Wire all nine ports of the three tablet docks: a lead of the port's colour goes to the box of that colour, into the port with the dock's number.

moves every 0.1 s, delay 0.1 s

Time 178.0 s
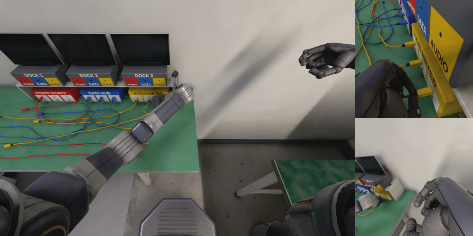C554 R596566342419556484481500598011t517529607i518566608m506543574r490540566l478539560e627561253 L479645379500586551600495508000t516461605i519447607m507455562r490457556l478459551e457608297 E500554

L501492488t501510502i498488501m500501509r500502505l501502507e493504497
L500484480500501500500t500511502i498488501r500501504
L498477475500502500500t500506500i499494500m500499504l500500504
L498472469500505500500r500500502l500500502
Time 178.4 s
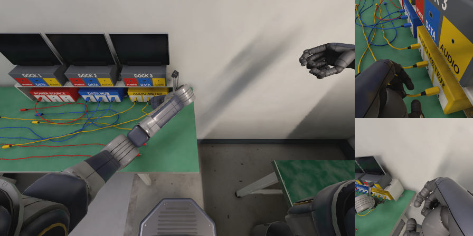C554 R596566341419556484481500598011t517529607i518566608m506543574r490540566l478539560e627561251 L479639372501586551600495506011t517471607i517434608m507456572r490459562l479461558e453610293 E500554

L497471464500509501500i500501500r500500502
L497474464500513501500r500500502
L497478468500516500500r500500502
L498485477500517500500e482509485
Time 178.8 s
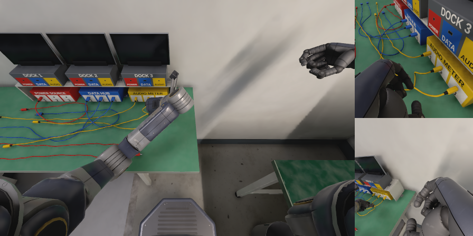C554 R596566341419556484481500598011t517529607i518566608m506543574r490540566l478539560e627561251 L478628358509586551599495491012t518472606i517434608m507456574r490459564l479461560e447616287 E500554

L498491484500517501500r500501501e483507486
L498494487500518501500r500501501e485508484
L498495487500518501500e486509483
L498494487501516500500
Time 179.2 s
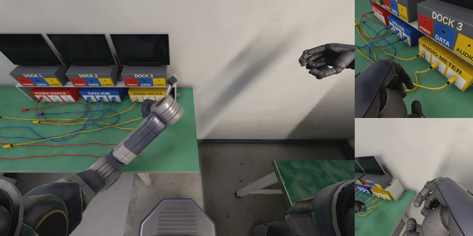C554 R596566341419556484481500598011t517529607i518566608m506543574r490540566l478539560e627561252 L478624351521586547593497464012t518472606i517434608m507456574r490460566l479461560e440621280 E500554

L498494488501514500500
L498496491500511500500
L499497494500508500500
L499498497500504500500
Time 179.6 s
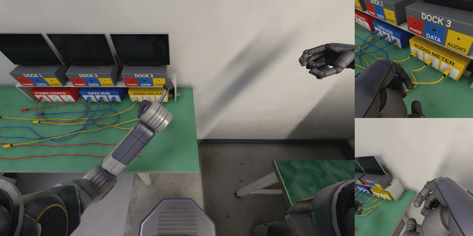C554 R596566341419556484481500598011t517529607i518566608m506543574r490540566l478539560e627561252 L478622346530586542585497447012t518472606i517434608m507456574r490460566l479461560e436624273 E500554

hold
hold
B499504500
B497514499
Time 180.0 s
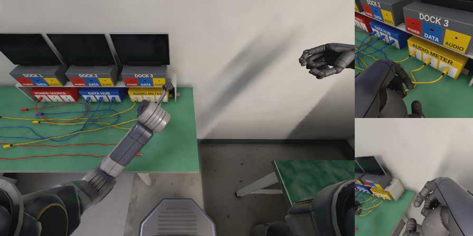C554 R596566341419556484481500598011t517529607i518566608m506543574r490540566l478539560e627561252 L478622346531586542583497445012t518472606i517434608m507456574r490460566l479461560e435624272 E500554

B494529499
B490542499
L494500498 B488551499
B487554499
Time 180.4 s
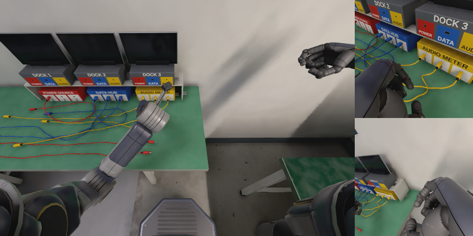C554 R595566341419556484480500598011t517529607i518566608m506543574r490540566l478539560e628561252 L477622346530586542584497445012t518472606i517434608m507456574r490460566l479461560e436624271 E500554

B488553499
B489546499
B492535499
B495521499
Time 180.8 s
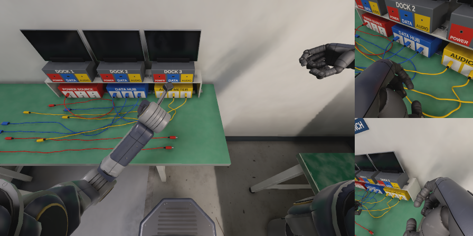C554 R597565341419556484481500598011t517529607i518566608m506543574r490540566l478539560e630561252 L479622346531585542583497445012t518472606i517434608m507456574r490460566l479461560e439624273 E500554

hold
hold
hold
hold
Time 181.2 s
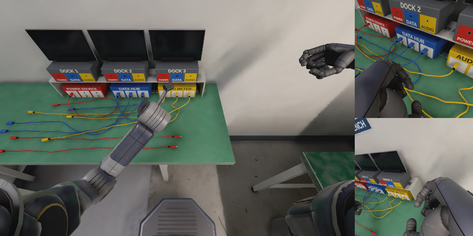C554 R597566341419556484481500598011t517529607i518566608m506543574r490540566l478539560e627561252 L479622346531586542583497445012t518472606i517434608m507456574r490460566l479461560e435624272 E500554

hold
hold
hold
hold
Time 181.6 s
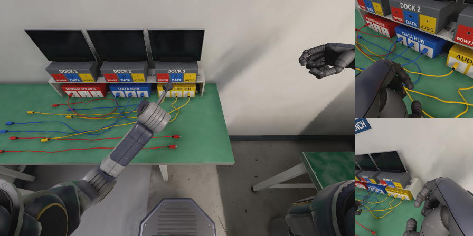C554 R596566341419556484481500598011t517529607i518566608m506543574r490540566l478539560e627561252 L479622346531585542583497445012t518472606i517434608m507456574r490460566l479461560e436624272 E500554

hold
hold
hold
Le489494509
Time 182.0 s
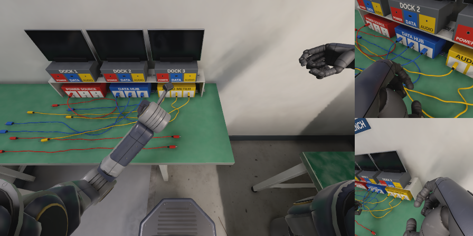C554 R596566341419556484481500598011t517529607i518566608m506543574r490540566l478539560e627561252 L478622346530586542583497445012t518472606i517434608m507456574r490460566l479461560e435624272 E500554

Le480488516
Le478484518
Le478482519
Le479480520
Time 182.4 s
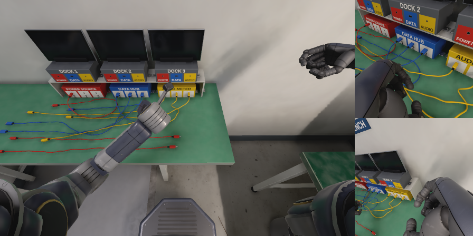C554 R596566341419556484481500598011t517529607i518566608m506543574r490540566l478539560e627561252 L479622346530585542583497445012t518472606i517434608m507456574r490460566l479461560e429620277 E500554

L499499499e480478520
L499499499e483480517
Le491488510
hold
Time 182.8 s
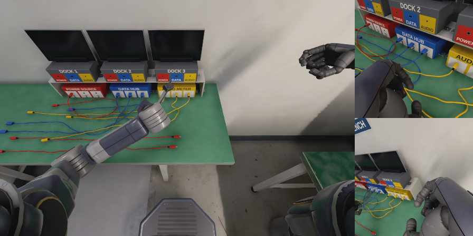C554 R596566341419556484481500598011t517529607i518566608m506543574r490540566l478539560e627561252 L478622346530586542584497445012t518472606i517434608m507456574r490460566l479461560e420611285 E500554

hold
L500502497500504500500t500499499i500502499
L502504495500508500500t500494498i501506498m500500499r500500498l500500499
L502506493500511500500t500498499i501502499m499500500r499500500l500500499
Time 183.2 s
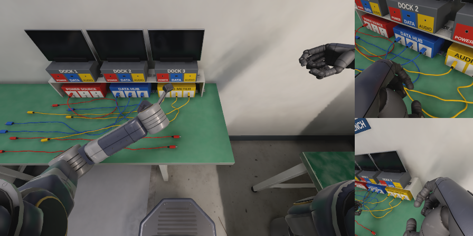C554 R596566341419556484481500598011t517529607i518566608m506543574r490540566l478539560e627561252 L479623345532586541581497442010t518471606i518435607m507456574r490460566l479461560e419611285 E500554

L503508492500514500500t500493498i501506498m500500498r500500498l500500498
L504510491501516500500t500500501i500501500m500500501r500500501l500500501e483501484
L505510491501517500500t501496499i501506498m500500498r500499499l500500499
L505510491500517501500t500503502i499497502m500500502r500500501l500500501
